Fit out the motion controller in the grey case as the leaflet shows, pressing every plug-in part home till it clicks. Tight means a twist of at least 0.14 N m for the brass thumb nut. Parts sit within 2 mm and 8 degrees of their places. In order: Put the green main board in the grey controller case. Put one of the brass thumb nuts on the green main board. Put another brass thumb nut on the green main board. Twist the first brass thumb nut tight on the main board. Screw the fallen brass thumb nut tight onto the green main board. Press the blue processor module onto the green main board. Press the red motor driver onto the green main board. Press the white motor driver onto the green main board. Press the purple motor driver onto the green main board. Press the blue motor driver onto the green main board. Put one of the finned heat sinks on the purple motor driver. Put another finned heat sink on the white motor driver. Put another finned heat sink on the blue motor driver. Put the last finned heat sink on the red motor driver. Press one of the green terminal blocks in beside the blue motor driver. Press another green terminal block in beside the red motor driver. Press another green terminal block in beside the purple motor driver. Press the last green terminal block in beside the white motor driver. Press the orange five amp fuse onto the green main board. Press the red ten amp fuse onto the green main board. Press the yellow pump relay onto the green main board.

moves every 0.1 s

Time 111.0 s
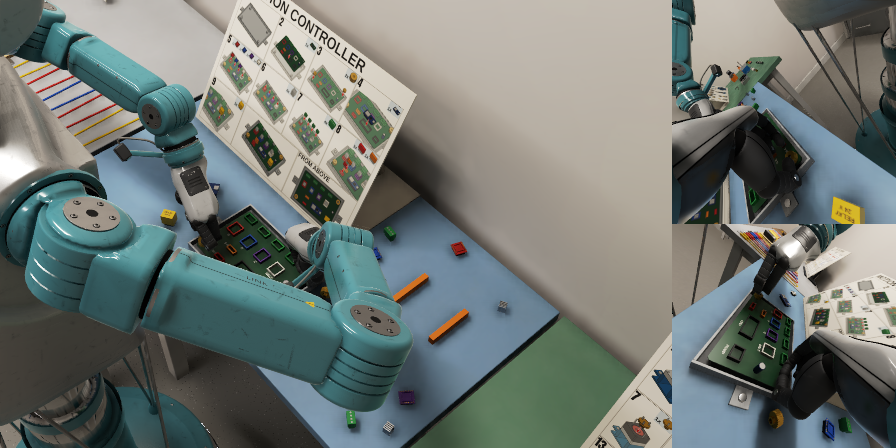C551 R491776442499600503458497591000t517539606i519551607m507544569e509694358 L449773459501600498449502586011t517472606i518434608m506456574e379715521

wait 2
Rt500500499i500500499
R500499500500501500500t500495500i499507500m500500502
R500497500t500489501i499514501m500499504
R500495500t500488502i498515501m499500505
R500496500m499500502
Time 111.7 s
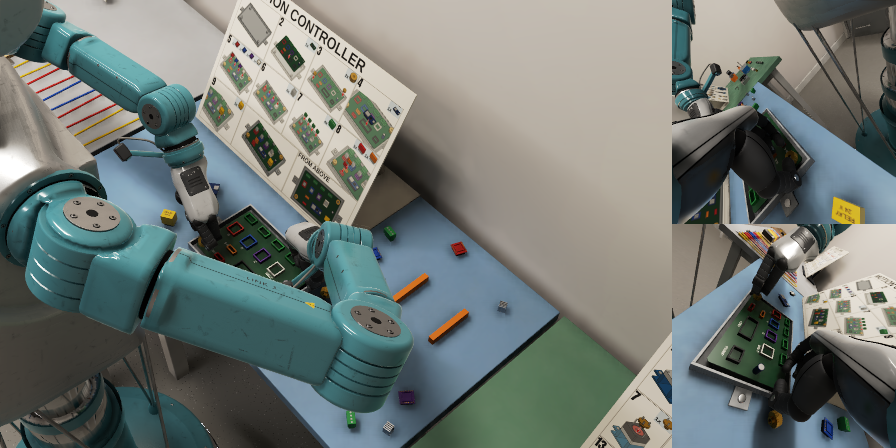C551 R491775442499600503459497591008t517530607i518563608m507543573e509693358 L449773459501600498449502586011t517472606i518434608m506456574e379715521

R500498500t500497500i499504500m500500502
Rm500500501
Ri500499500
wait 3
R501501499500487500500
R502502499500474500500
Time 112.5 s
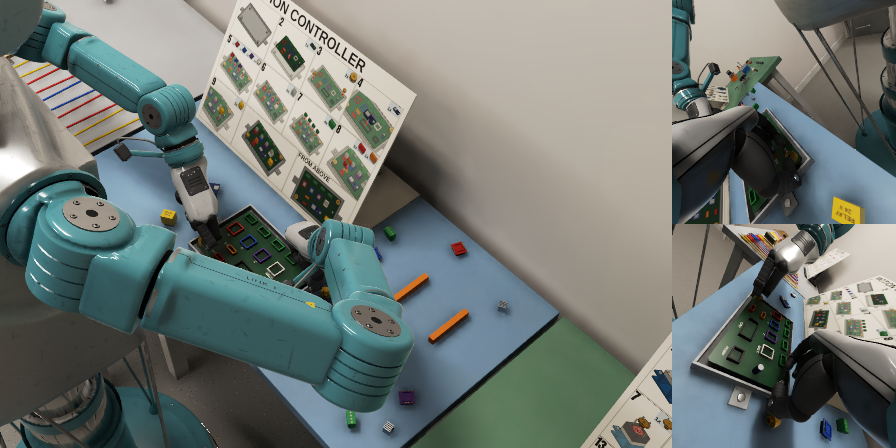C551 R491775442499600502453497588013t517527607i517567608m506543574e509693359 L448773459501600498449502586011t517472606i518434608m506456574e379715521

R502501501500466500500
R501501500500462500500
R501500500500460500500e501506532
R501500500500460500500
R502500501500469500500
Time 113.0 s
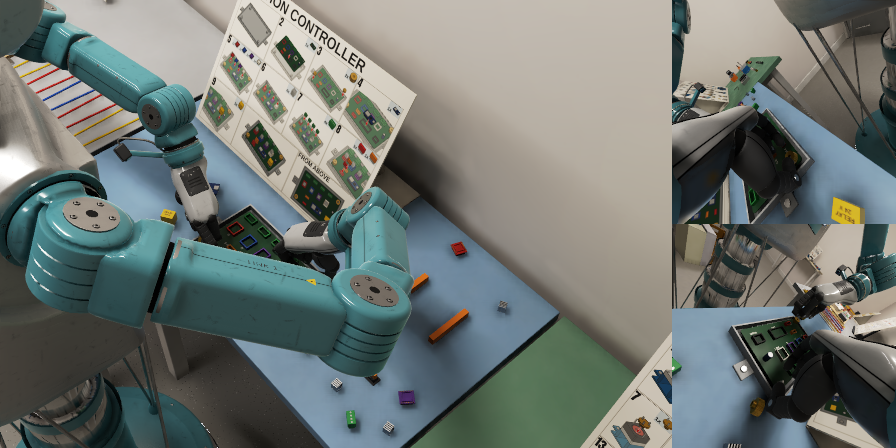C551 R492775442497600502409497540013t517527607i517567608m506543574e509697372 L449773459501600498449502586011t517472606i518434608m506456574e379715521

R501500500500484500500
hold
R500501499
R500501500499500499500
hold
